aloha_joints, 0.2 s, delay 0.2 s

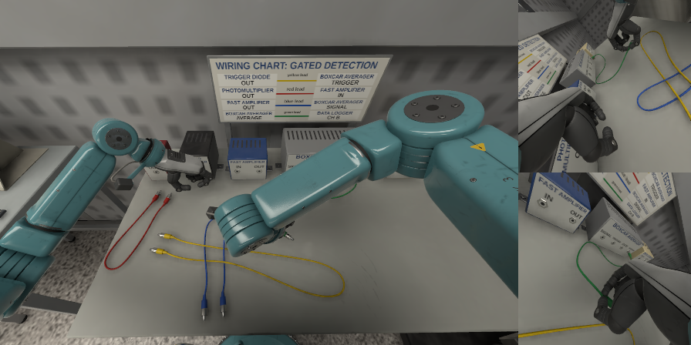R joints 99 3 -111 116 69 -108 155, 375 -50 58, -6 -8 -100, 75 -66 0, 0, tips 17 36 106, 20 53 108, 7 45 63. L joints 45 36 -28 104 72 -85 -34, 494 177 75, 0 0 -100, -31 95 0, 7, tips 17 -31 106, 18 -63 107, 6 -44 74. Torso joints 245. Base. Head 0 49. Camera 172 1 515, 65 0 -76, 0 -100 0
[0.783, 0.629, -0.485, 1.807, 1.253, -1.481, -0.592, 0.08, 0.017, -0.031, 0.106, 0.018, -0.063, 0.107, 0.006, -0.044, 0.074, 1.724, 0.046, -1.933, 2.026, 1.204, -1.892, 2.704, 0.00, 0.017, 0.036, 0.106, 0.020, 0.053, 0.108, 0.007, 0.045, 0.063, 0.245, 0.000, 0.000, 0.000, 0.000, 0.860]

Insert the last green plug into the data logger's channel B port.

[0.783, 0.629, -0.485, 1.807, 1.253, -1.481, -0.592, 0.08, 0.017, -0.031, 0.106, 0.018, -0.063, 0.107, 0.006, -0.044, 0.075, 1.724, 0.045, -1.933, 2.024, 1.204, -1.893, 2.704, 0.00, 0.019, 0.040, 0.105, 0.020, 0.050, 0.106, 0.007, 0.045, 0.063, 0.245, 0.012, -0.060, 0.002, 0.000, 0.860]
